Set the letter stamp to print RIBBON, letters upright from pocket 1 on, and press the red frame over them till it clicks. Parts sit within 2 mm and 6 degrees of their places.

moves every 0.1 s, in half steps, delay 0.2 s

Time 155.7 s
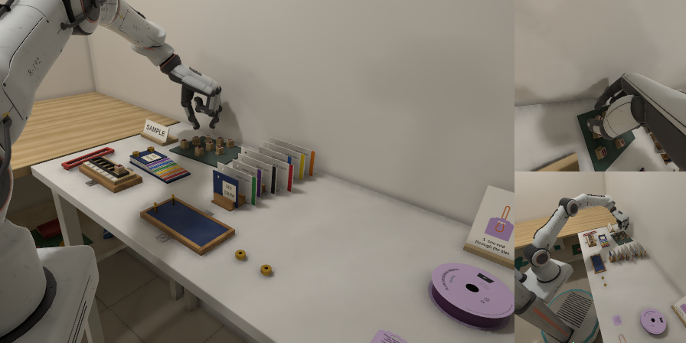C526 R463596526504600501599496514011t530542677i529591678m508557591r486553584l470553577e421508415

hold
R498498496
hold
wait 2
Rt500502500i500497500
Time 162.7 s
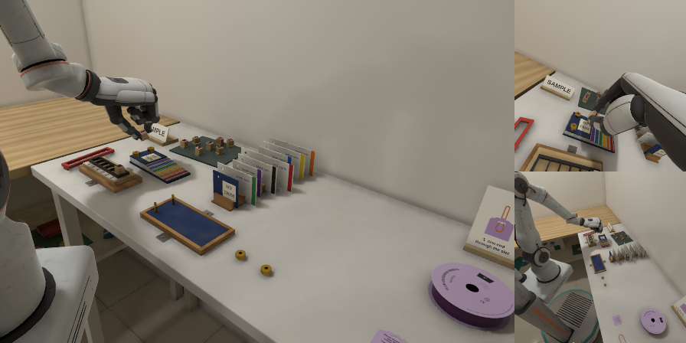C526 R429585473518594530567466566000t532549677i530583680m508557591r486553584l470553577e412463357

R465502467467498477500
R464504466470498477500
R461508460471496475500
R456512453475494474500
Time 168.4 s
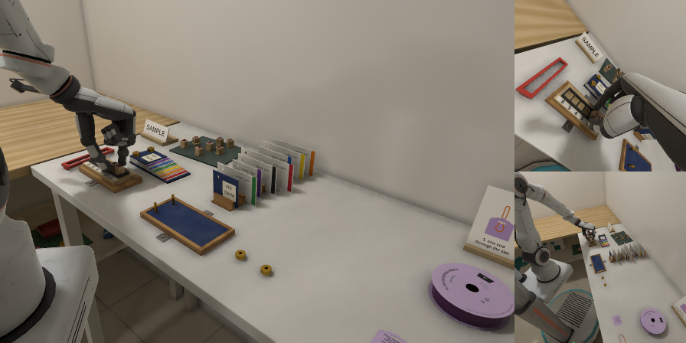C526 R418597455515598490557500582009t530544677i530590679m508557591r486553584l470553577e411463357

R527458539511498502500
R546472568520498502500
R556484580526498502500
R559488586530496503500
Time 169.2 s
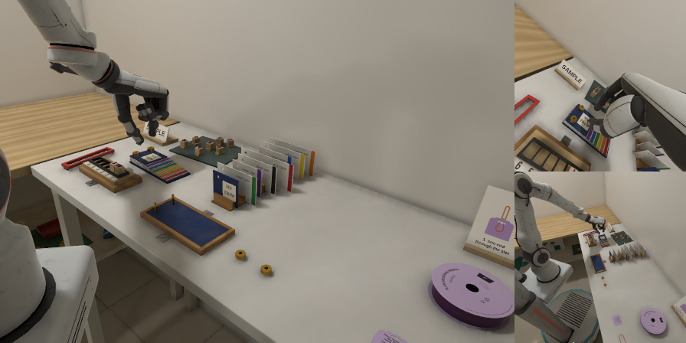C526 R435588484512599512554484583008t530544677i530588678m508557591r486553584l470553577e416465366

R555516596479504494500
R552524587480504495500
R537528560487502496500
R521526530
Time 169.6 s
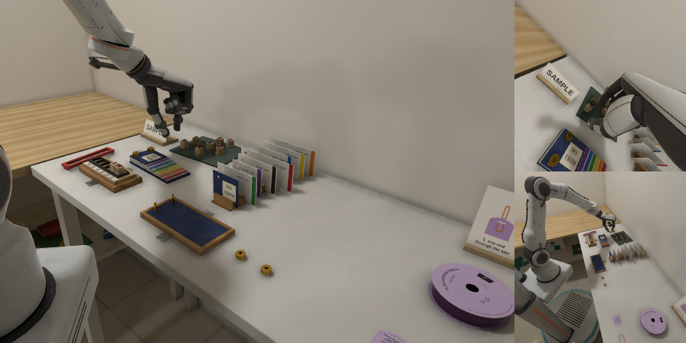C526 R447592503516599496556494583008t530544677i530588678m508557591r486553584l470553577e419476387

R509516514501500499500
R504510507
hold
R500502500
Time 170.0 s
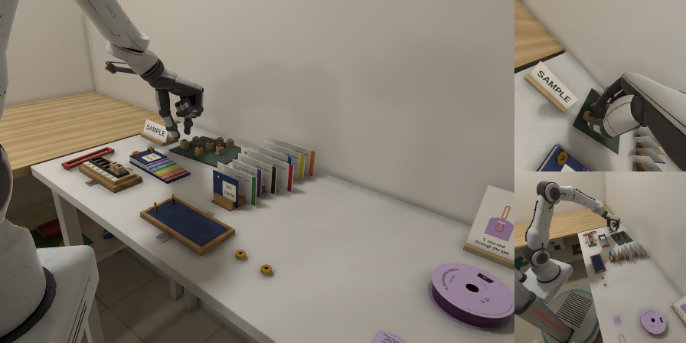C526 R450596508516598493556496583008t530544677i530588678m508557591r486553584l470553577e420480392

hold
hold
hold
hold
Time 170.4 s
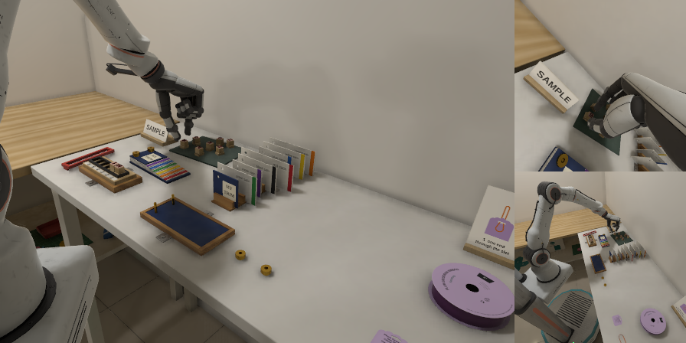C526 R450596508516598494556496583008t530544677i530588678m508557591r486553584l470553577e420481393

hold
R500498497
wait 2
R503510500
R504522501499500499500
R504526501
R501516501
R500508500
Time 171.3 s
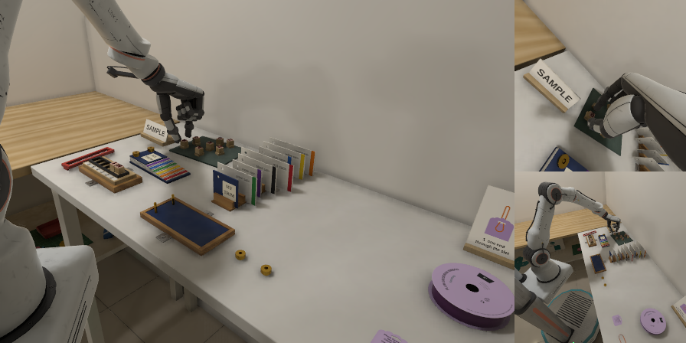C526 R451599508517598493556496583008t530544677i530588678m508557591r486553584l470553577e420482395

hold
R500498497
hold
Rt499505500i501496500
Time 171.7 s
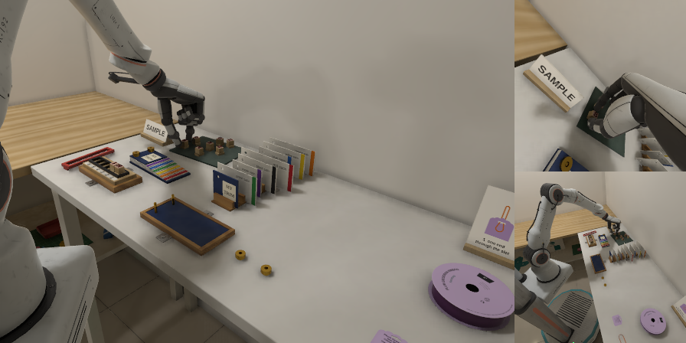C526 R451602509517598493556496583008t530544677i530588678m508557591r486553584l470553577e420483396

hold
hold
Ri500496500
Rt500501500
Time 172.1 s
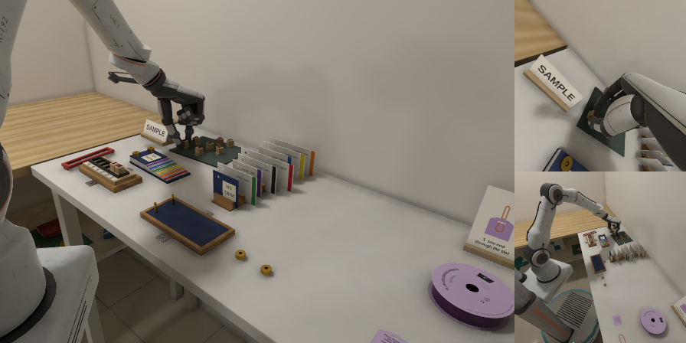C526 R451602509517598493556496583002t529548677i531584678m508557591r486553584l470553577e420483396

Rt501502499i499496500
Rt502504499
Rt502504498i498496500
Rt502505498
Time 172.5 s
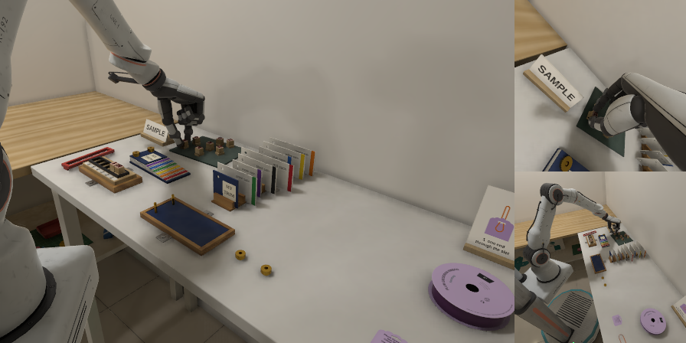C526 R451602509517598493556496583001t529548678i531582679m508557591r486553584l470553577e420483396

hold
Rt502505499i501493498
hold
hold
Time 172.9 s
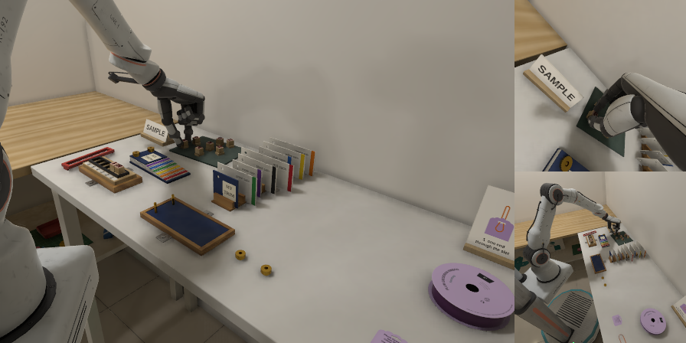C526 R451602509517598493556496583000t531549677i529583680m508557591r486553584l470553577e420483396

R499476499
R496454493
R478442471507500496500
R459450445511500491500
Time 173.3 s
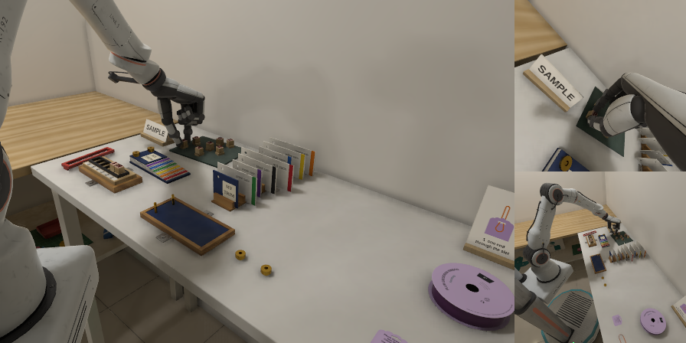C526 R451599509517598493556496583000t532548677i531582679m508557591r486553584l470553577e420481394

R444460428517498491500
R437472419520496491500
R434484413518496492500
R435492414512498493500
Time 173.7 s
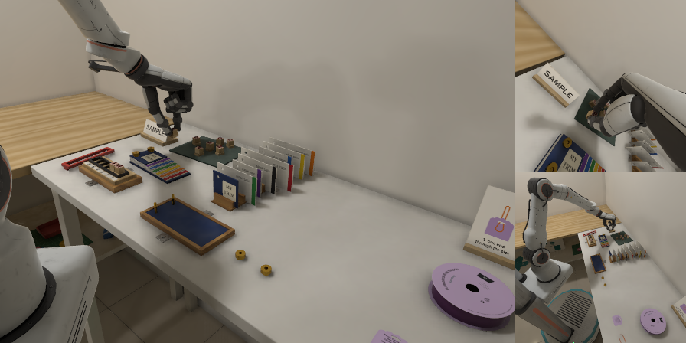C526 R444589500522598502555486582000t532548677i531582679m508557591r486553584l470553577e416473382

R434498416503502491500
R432500420494504486500
R432500423487506482500
R434502421484506479500
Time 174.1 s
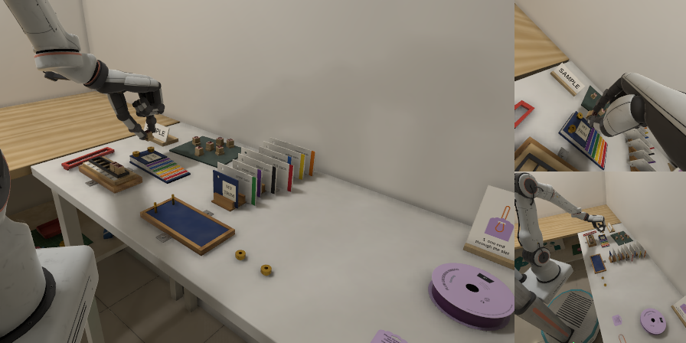C526 R428587480530595512553473581000t532548677i531582679m508557591r486553584l470553577e410465365

R435504423485506478500
R443510430489506479500
R463526452491504486500
R488540478
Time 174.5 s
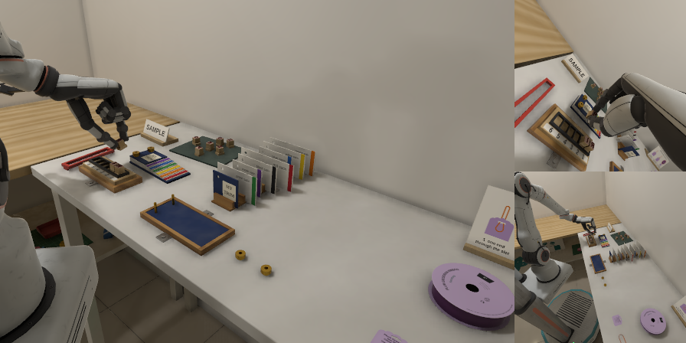C526 R415587463545589504552471581000t532548677i531582679m508557591r486553584l470553577e403466364

R500530494497500500500
hold
hold
hold
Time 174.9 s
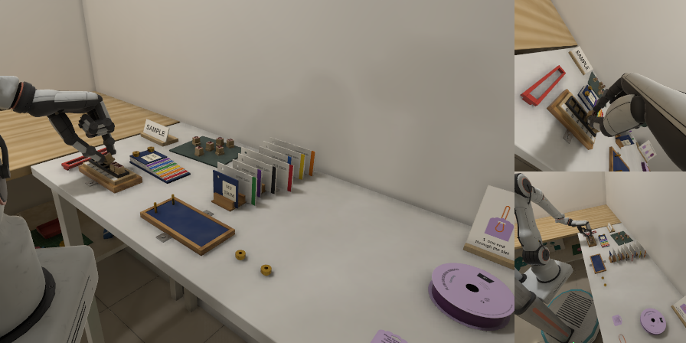C526 R412592459549587501551471581000t532548677i531582679m508557591r486553584l470553577e400467367

hold
hold
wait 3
R508502497493504504500
R514506497489508509500
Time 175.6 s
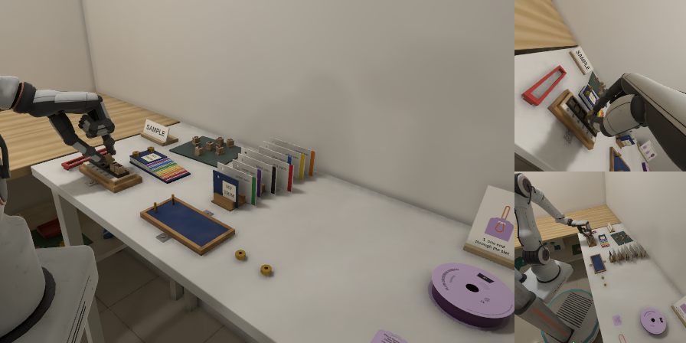C526 R411592459548588501551471581000t532548677i531582679m508557591r486553584l470553577e400467367

R511506497
R506504497
R500502497500500500500
R499502499
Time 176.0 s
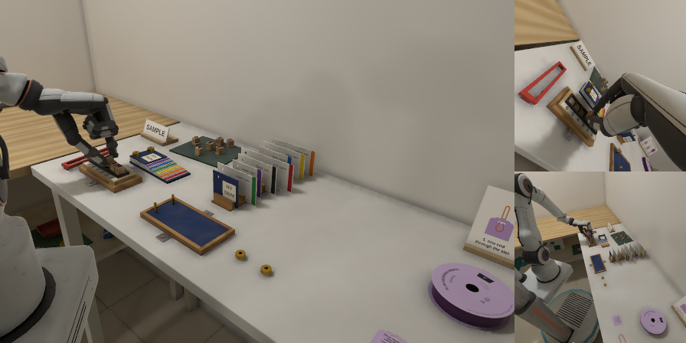C526 R413594458545589495555477580000t532548677i531582679m508557591r486553584l470553577e401467368

R496502499
R494502497
R494500497500500503500
R497500497499500507500
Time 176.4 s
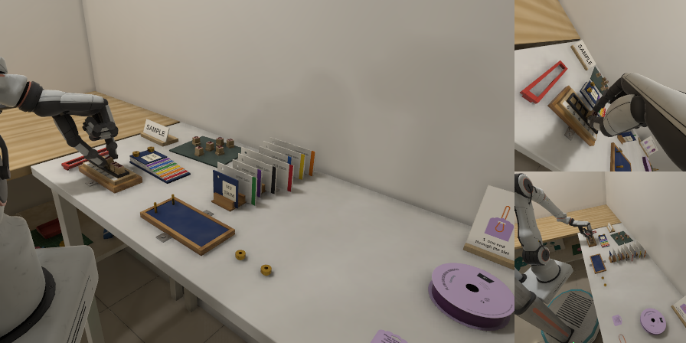C526 R412595458545589495555477580000t532548677i531582679m508557591r486553584l470553577e400468368

R506502497498500517500
R513504498498500526500t495501500
R518504498498500528500
R518504498499500527500t496502500
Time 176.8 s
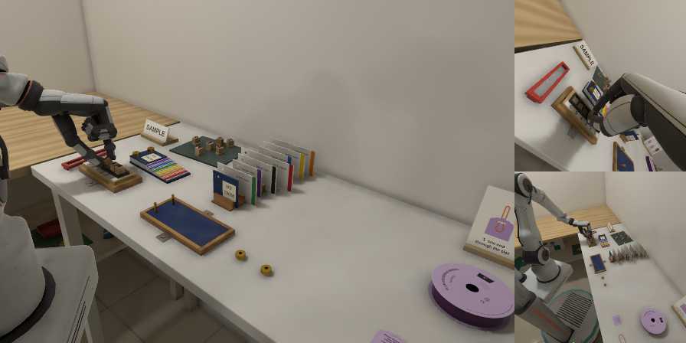C526 R412595458540592494556481581000t532549677i531582680m508557591r486553584l470553577e402467367

R516504498499500524500t499504500
R513504498499500518500t502506499
R508502500t502509498
R504500498
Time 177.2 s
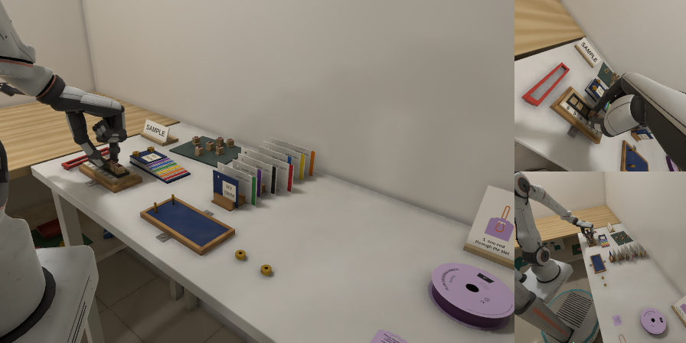C526 R414597458519598493559495581001t528547678i530581679m508557591r486553584l470553577e409464361

hold
Rt501502499
hold
Rt502503498
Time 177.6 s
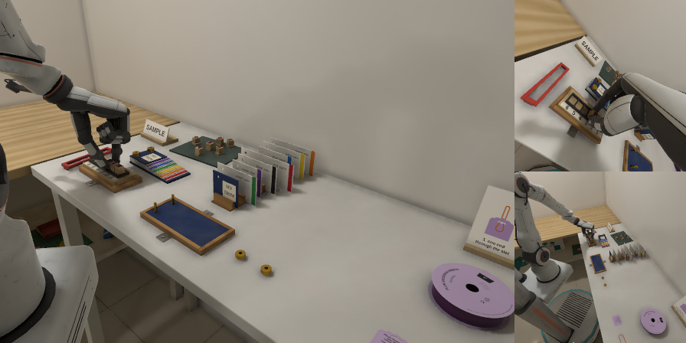C526 R415597458517598493559496581000t528548678i531581679m508557591r486553584l470553577e409464360

R501500499t502506497
Rt502508497
R501500499t502509497
hold
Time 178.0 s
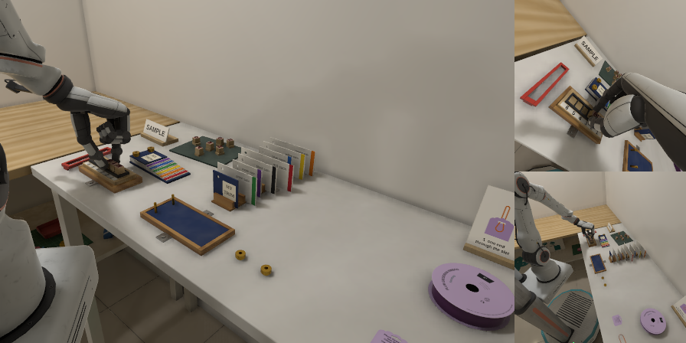C526 R415597458517598493559496581000t529548677i531581679m508557591r486553584l470553577e409464360

hold
Rt503495500i500504500
Rt505491500i499504500
Rt506491500i499504500
